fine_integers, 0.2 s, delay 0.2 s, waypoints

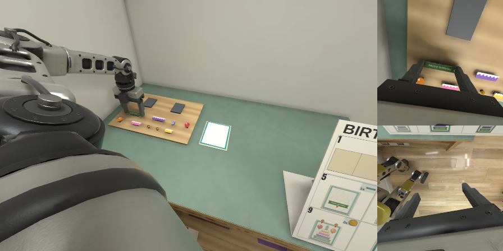R 319 -271 1037, 0 0 -100, 71 -71 0, 100. L 275 642 879, 0 0 -100, 52 -86 0, 73. Base. Head 49 44. Camera 94 62 1324, 47 55 -69, 75 -66 0
31887,-27056,103709,-29013,-12037,-67,9972,27453,64217,87867,-30223,-8444,11,7325,0,0,0,8550,7626

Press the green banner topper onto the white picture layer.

31797,-27149,103664,-28924,-12088,-155,9972,27452,64208,88669,-30245,-8394,37,6513,-6,0,2,8534,7624
